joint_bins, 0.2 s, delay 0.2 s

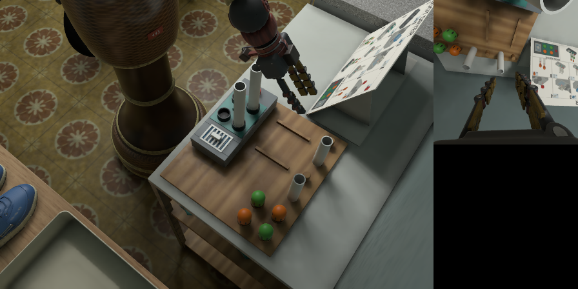R joints -2 10 60 67 50 18 -70, 748 94 260, 49 26 -83, -45 89 1, 49. Torso joints 418. Camera 1053 -411 1067, -38 28 -88, 64 76 -3

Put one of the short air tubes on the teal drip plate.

128 145 135 106 137 127 116 95 128
